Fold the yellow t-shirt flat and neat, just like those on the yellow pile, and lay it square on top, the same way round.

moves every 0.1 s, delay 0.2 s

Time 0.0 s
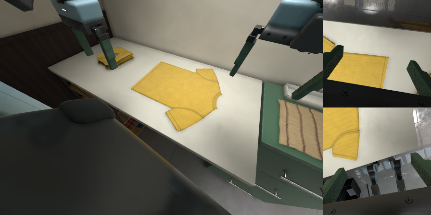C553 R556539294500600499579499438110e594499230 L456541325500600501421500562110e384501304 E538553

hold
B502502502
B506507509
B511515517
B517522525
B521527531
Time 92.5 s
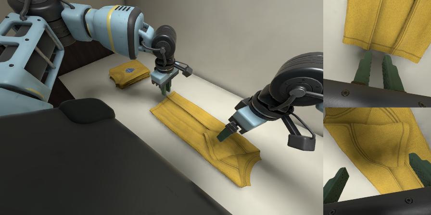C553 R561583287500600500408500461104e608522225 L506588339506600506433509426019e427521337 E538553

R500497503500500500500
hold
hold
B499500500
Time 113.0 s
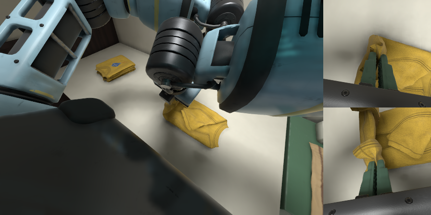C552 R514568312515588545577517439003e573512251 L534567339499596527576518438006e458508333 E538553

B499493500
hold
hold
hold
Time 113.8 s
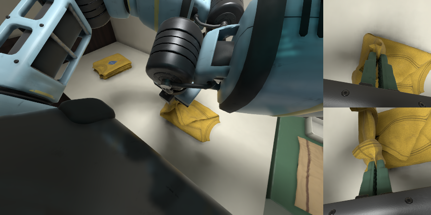C553 R514568312515588545577517439003e573512251 L534567339499596527576518438006e458508333 E538553

R506504495502499505500 L507504494502500505500
R508506493502499507500 L509506492502499506500
R509507492502499507500 L510507491503499507500
R509509491502499508500 L510509491503499508500
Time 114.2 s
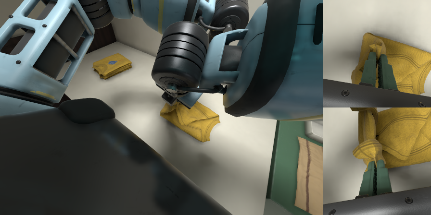C553 R515569311512588546577521440003e577513250 L536568338496596528576521438006e462508332 E538553

R510510491503499508500 L510510490503499508500
R511511491503499509500 L511511490503499508500
R511512491503499509500 L511512490504500508500
R511514490503499508500 L512515489504500508500
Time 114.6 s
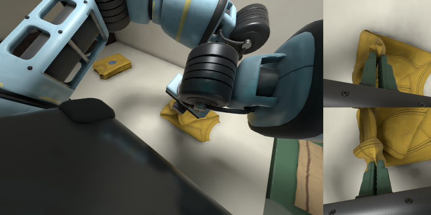C553 R519573307501587549575532442003e587518245 L540572334485594532574532441006e473509328 E538553

R512516490503499507500 L512516490504499507500
R512517491504499507500 L511517490503499507500
R510518491504499507500 L510517491503499507500
R508517492503499507500 L508517492504500507500
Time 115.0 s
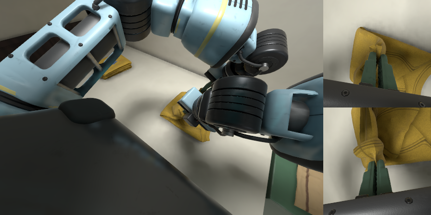C553 R524579303490584553571544445003e598526238 L545578329473589537570544444006e486512322 E538553

R507515493503500506500 L507516494504500506500
R506514495503500506500 L506514495503499505500
R505513496503499505500 L505513496502499505500
R504512497502499505500 L504512496502500505500
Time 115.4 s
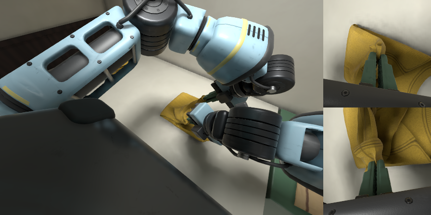C553 R528587299481580558567553448003e606535231 L549586326464584541565554447006e496518316 E538553

R504511497502499505500 L503510497503500505500
R503509498502499504500e505509491 L502509498502499504500
R502507498502499503500 L502508498501499503500
R500504499 L501504499501500502500
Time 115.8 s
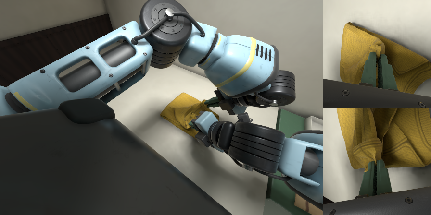C553 R530592297474576560563560451003e610542225 L551591324457579543562561450006e502523312 E538553

hold
hold
hold
hold
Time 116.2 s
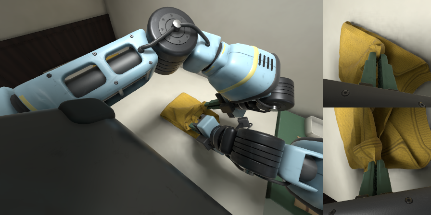C553 R531594297472574561562563452003e611544223 L551593324455577544560563451006e504525310 E538553

hold
hold
R500500501
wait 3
R502500499500500501500 L501501500
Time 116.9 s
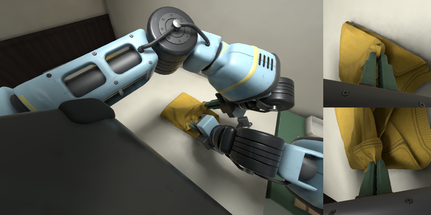C553 R531594297472574561562563452003e611544223 L551593324455577544560563451006e504525310 E538553

R503501497501500502500 L502502499500499501500
R504503496501500502500 L502503498501499502500
R505503496501500502500 L503503497501500502500
R505503495501500502500 L503503497501500502500
R505503495501500502500 L503502497501500502500
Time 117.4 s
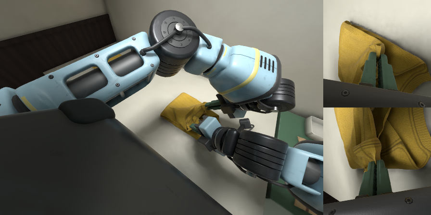C553 R532595296470573562560564453003e612545221 L552594323453577544560564452006e506527309 E538553

R505503496 L503502498501500502500
R504503497500500501500 L502502499
R502502499500500501500 L501501499
hold
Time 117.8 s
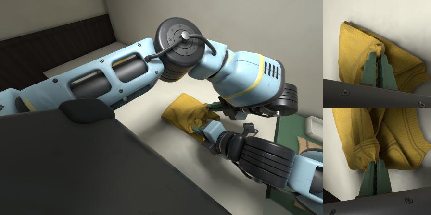C553 R534596294469571563559566454003e614547217 L553595322451575545558566453006e508529306 E538553

L500500500
hold
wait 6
R500499500500499500519 L500500500500499500516
hold
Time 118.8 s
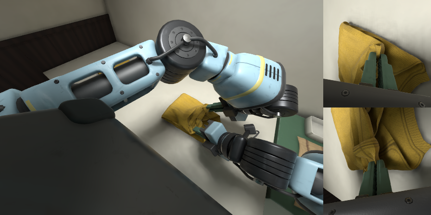C553 R534596294468571563558567454003e615548216 L553595322451575545558567453006e508529306 E538553

hold
R501500499 L501499499
L501499499500500501500
R501500499 L502499499
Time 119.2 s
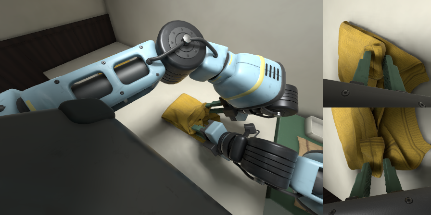C553 R534596294468571562559567454022e615547216 L553595322451575545558567453022e508529306 E538553

R502500498499500499500 L503501499499500499500
R503501497498500498500 L504501498498500497500
R505502496497500496500 L505502496497500495500
R507502494496500494500 L508502493496500494500
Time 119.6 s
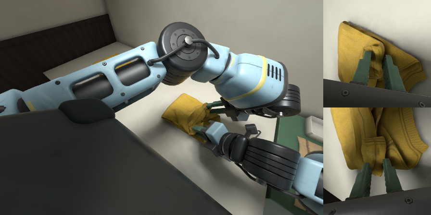C553 R535596293468572562559566454022e615547216 L555595321451575544558566453022e509530305 E538553

R509502493495500493500 L510502492495500494500
R511502493494500493500 L511502492495500493500
R511502492494500493500e500482502 L511502492494499493500
R511501491494499492500e498483503 L511501491493499493500
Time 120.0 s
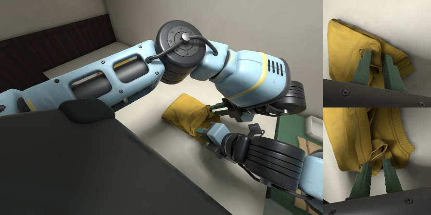C553 R539597290475579557565557450022e615543216 L558596318458582539564557448022e508529306 E538553

R511500491493499492500e498485503 L512500490493500492500
R511500492493500493500e498485503 L511500491493500492500
R509499494493500493500e497485505 L509499493493499492500
R507497496492500492500 L507497496493499492500
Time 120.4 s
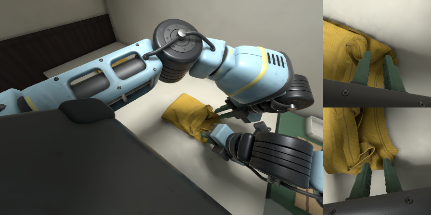C553 R543597286484586548571544445022e615536217 L563596314468590530570544444022e507529307 E538553

R505493496492500492500 L505493497492500493500
R504490497492499492500 L504490497492500493500e490491510
R503488498493499493500 L503488497493499493500
R502487498494500494500 L503487497494499494500
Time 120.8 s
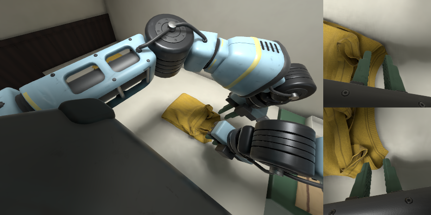C553 R546595284494592538576529441022e612529220 L566593312478596519575529440022e504528311 E538553

R502487498494500494500 L502487499494500494500
R502488499495500495500 L502488499495500495500
R501493499 L501493500
R501498500
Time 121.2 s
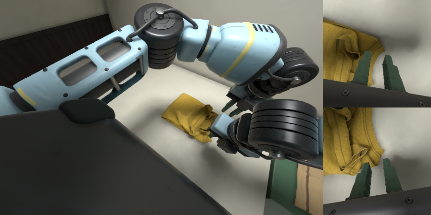C553 R547589283503596529578516440022e608522224 L567588312487599510577516438022e499524315 E538553

L500500500500500500500
R500500500
R498500501500500499492 L498500501500500500492
R493498505499500499500 L493499505499500499500
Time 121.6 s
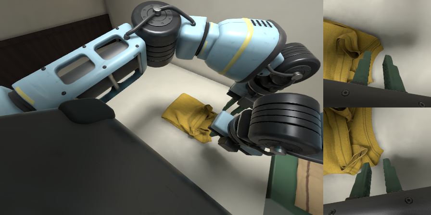C553 R548588283504596528578515440022e608520225 L567587311489599509577514438022e498524316 E538553

R486497510499500498500 L486497510498500498494
R481497514498500497494 L481497514497500498500
R479498516498500497500 L479497516497500498497
R479498517498500496497 L479498516497500497500
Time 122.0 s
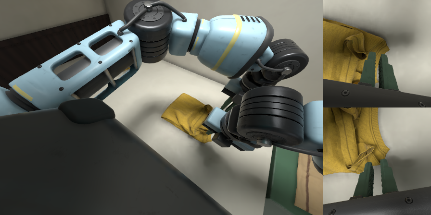C553 R543587286506596526579512439007e604519229 L563586314491599507578512438008e494523320 E538553

R479498516498501496500 L478498516497500497500
R479499516498501496500 L478499515497500497500
R481501516498500496500e473497520 L480500514496500496500
R482503516498500496500e472498519 L481503514496500496500
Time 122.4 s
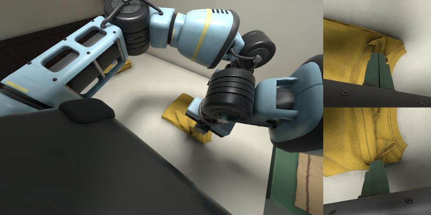C553 R534586294512597523579505438000e593518240 L554585321495600502578506438000e482522328 E538553

R483505516497500496500e472501518 L481506513497500496500
R486508514497500496500 L483508511497500497500
R489509511497500496500 L487508509497500497500
R494510506 L493509505498500497500
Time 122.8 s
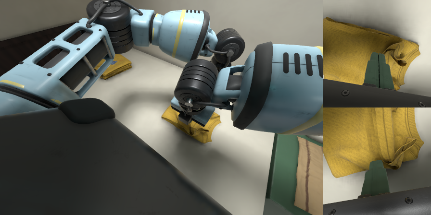C553 R526588301518597519579497438000e581518249 L545587327501600497578497437000e470524334 E538553

R497510502499500498500 L497510502499500498500
R499510501 L499511501
R500511501 L500511500
R500511501 L500511500
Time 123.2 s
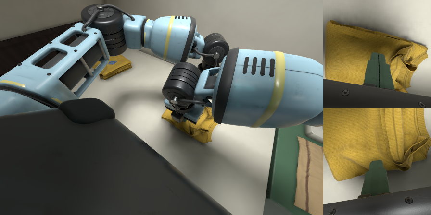C553 R524593303522596516578492438000e574520253 L542591330505600494578493438000e464527336 E538553

R500511500 L500511500
R500509500 L500510500
R500508500 L500508500
R500505500
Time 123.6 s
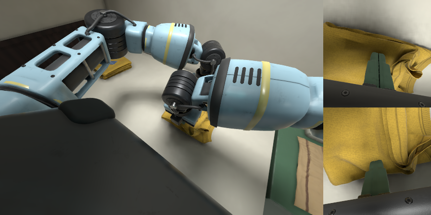C553 R524597304522596516578492438000e574523254 L542596330505600495578493438000e464530337 E538553

R500502500 L500502500
hold
hold
R501502500 L501501500499500500500
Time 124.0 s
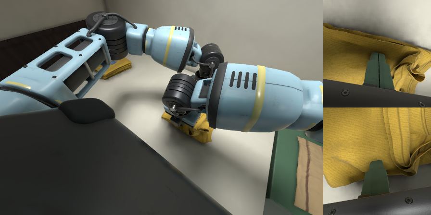C553 R524599304522596516578492438000e574524254 L542598330505600495578493438000e464531337 E538553

R502505501500499501500 L501503499
R502506501 L501505499
R502505501 L501505500
R501503501501500500500
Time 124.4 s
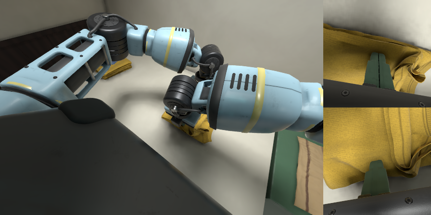C553 R524601304521596516579493439000e574525254 L542599329505600494578493438000e464532337 E538553

hold
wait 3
R500501500 L500501500
L500502499
R500501500 L500503499
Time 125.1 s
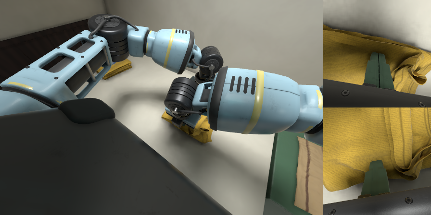C553 R525602304521596517579494439000e575526254 L543600330505600494578493438000e465532337 E538553

R500501500
L500502500
R500501500 L501502500
R501502500 L501503500
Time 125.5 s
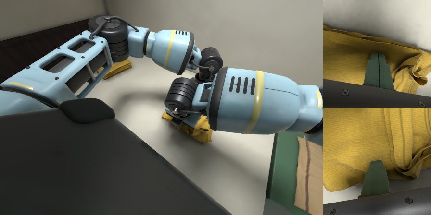C553 R525602304521596517579494439000e575526254 L543601329505600494578493438000e465533337 E538553

L500503500
hold
L500502500
L500502500
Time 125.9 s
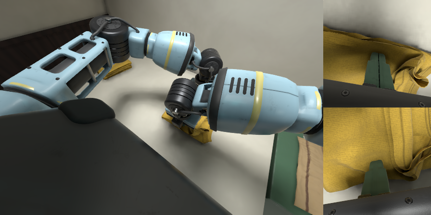C553 R525602304521596517579494439000e575526254 L543602329505600494578493438000e465533337 E538553

hold
R500501501
hold
R500501500
hold
R503500499500500500540 L502501498500500500540
R506500496 L506501495
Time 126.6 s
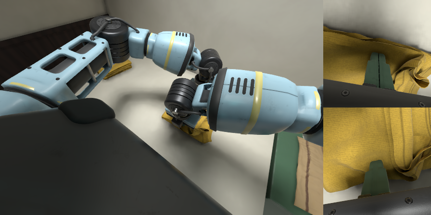C553 R525602304521596517579494439000e575526254 L543602329505600494578493438000e465533337 E538553

R509500494 L509501493
R509500493 L509501493
R507500495 L506501495
hold
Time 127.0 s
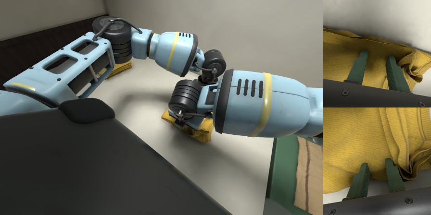C552 R528602302521596517579494439035e577526253 L546602327505600494578493437039e467533336 E538553

L501501499
hold
hold
hold
hold
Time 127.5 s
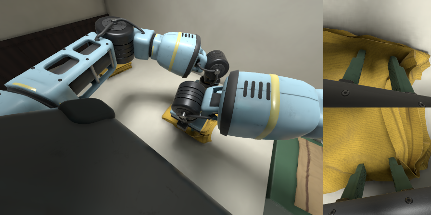C553 R529602301521596517579494439040e579525252 L547602326504600494578493438040e469533335 E538553

hold
R502501499500500500536 L502501499500500500536
R505501497 L505501496
R507500495 L508501494
R508500494 L509501493
R507501495 L507501494
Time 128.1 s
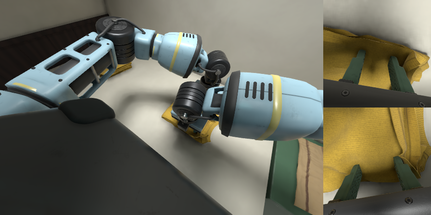C553 R530602300521596517579494439063e580525252 L547602326504600494578493438040e470533335 E538553

R504501497
hold
hold
hold
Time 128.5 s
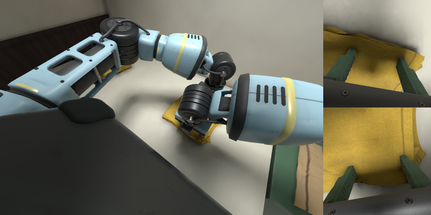C552 R532602298520596517579494439076e583525250 L550602323504600494578493437075e473533334 E538553

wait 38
R501501500499500500528 L500502500499500500528
R502501499 L501501499
R505501497 L504501497
R506501496 L506502496
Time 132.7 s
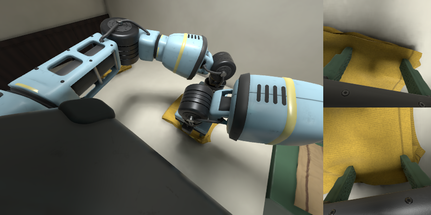C552 R533602298520597516579494439084e583525250 L550601323504600494578493437090e473533334 E538553

R506501496 L507502495
R505501497 L505501496
R504501498500500499500 L503501498500500499500
hold
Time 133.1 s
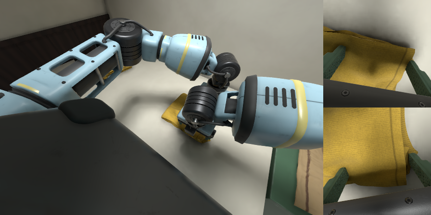C553 R535602297520597517579494439104e585524248 L553601321504600494578493437104e475533333 E538553

hold
R500501500
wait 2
R500500499 L500500499
R500498499500500500500 L501498500
R499496499 L501496500500501500500
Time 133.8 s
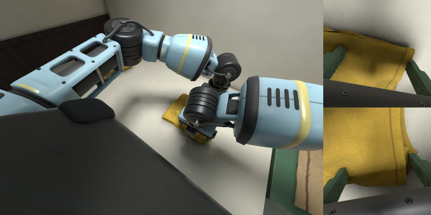C553 R535602296521596517579494439104e586524248 L553601321504600495578493438104e476533333 E538553

R499495498 L501494500
R500493498500500501500 L502493500500500500500
R500492498 L502492500501500501500
R501492498501500501500 L503491500
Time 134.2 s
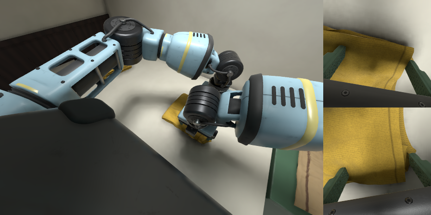C553 R535600296520596517579494439104e586523248 L553599321504600495577494437104e476533333 E538553

R502491497 L503490499501500501500
R504490496502500503500 L505490498502500502500
R506490494503500505500 L507490496504500504500
R511490490503500505500 L512490491505500505500
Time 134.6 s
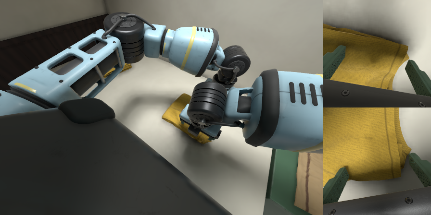C553 R535596294519597518579496439104e588521246 L554595321502600496577496437104e477530332 E538553

R515489487503500505500 L515489488505500505500
R517489485503500506500 L517490486504500505500
R517491485503500505500 L518491486504500504500
R516492486503500504500 L518491487503500503500
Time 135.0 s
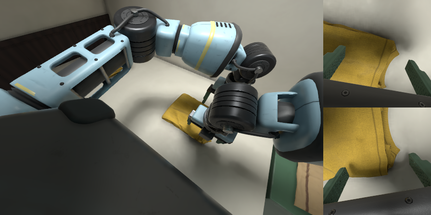C553 R541591290511597523579506439104e596520238 L560590317495600503577506437104e486527327 E538553

R515492488502500503500 L515492488503500503500
R510495493501500502500 L509496492
hold
hold
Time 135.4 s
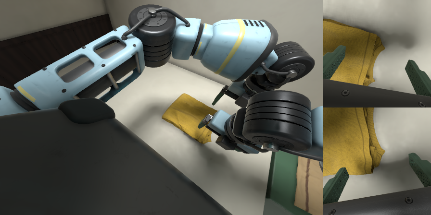C553 R548588284505596527578513439104e606520227 L567587311490599508577513437104e496525318 E538553

R499501500
hold
R499501501499500500492 L499500501500500500492
R494501504498500501500 L495501504499500500500
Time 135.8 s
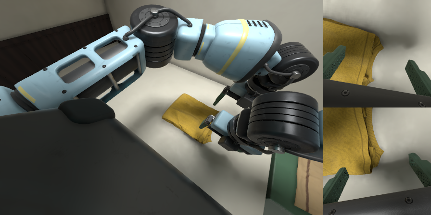C553 R548588284505596527578513439104e607520226 L567587311490599508577513437104e497525317 E538553

R490503507497500501492e490498512 L491503507
R488504510496500501500 L488504509498499499492
R487505511495500501492 L488505510497499499500
R487505510494500501500 L488505510497500499492
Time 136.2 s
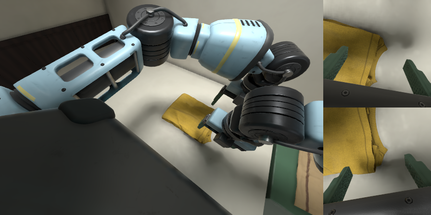C553 R545589286504597524578512439091e605519228 L564587313490599507577512437089e495525319 E538553

R488506509494500501492 L488506509497500499500
R488507508494499502500 L489506508497499499492
R490508507494499502492 L491507507497499499500
R494508505495500501500 L494508504498500500492
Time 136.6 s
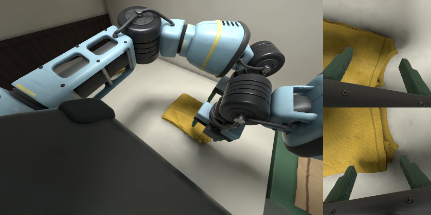C553 R539591290502599515578508438075e599521236 L559590317492600502578508438073e488527325 E538553

R496508502497500500492 L496508503499500500500
R497508501499500500500 L497508502500500500492
R498509502500500500495 L497508502
R498509502 L498508501
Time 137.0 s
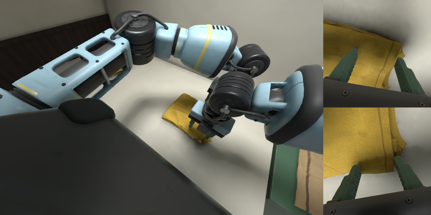C553 R536595292500600508579505438059e596524240 L556593319492600499578506438057e485529327 E538553

R498508501 L499508501
R499508501 L499508501
R500507501 L499508501
R500506500 L499507500
